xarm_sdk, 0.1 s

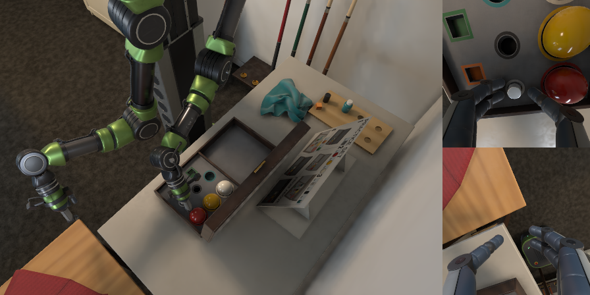R 62 -671 133, 0 0 -100, -94 34 0, 42, tips 0 -30 145, 12 29 146, -12 29 146. L 290 -387 48, -3 -1 -100, 97 -25 -2, 38, tips 0 28 145, 12 -27 147, -12 -27 147. Base. Camera 683 -572 1120, -35 36 -86, 74 67 -3
right.set_servo_cartesian([61.7, -670.7, 132.6, -179.8, -0.1, -110.0])
right.set_gripper_position(281)
right.move_thumb(0.0, -29.8, 145.4)
right.move_index(11.5, 29.1, 146.5)
right.move_middle(-11.5, 29.1, 146.5)
left.set_servo_cartesian([289.5, -387.3, 47.9, -178.6, 1.1, 75.3])
left.set_gripper_position(253)
left.move_thumb(0.0, 27.8, 145.2)
left.move_index(11.5, -26.9, 146.6)
left.move_middle(-11.5, -26.9, 146.6)
base.move(0.0, 0.0, 0.0)

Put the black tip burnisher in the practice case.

right.set_servo_cartesian([61.6, -670.7, 132.6, -179.8, -0.1, -110.0])
right.set_gripper_position(285)
right.move_thumb(0.0, -30.3, 145.0)
right.move_index(11.5, 29.4, 146.5)
right.move_middle(-11.5, 29.4, 146.5)
left.set_servo_cartesian([290.4, -384.6, 79.1, -178.6, 1.1, 75.5])
left.set_gripper_position(256)
left.move_thumb(0.0, 27.5, 145.1)
left.move_index(11.5, -27.0, 146.5)
left.move_middle(-11.5, -26.7, 146.5)
base.move(-0.1, 0.0, 0.0)
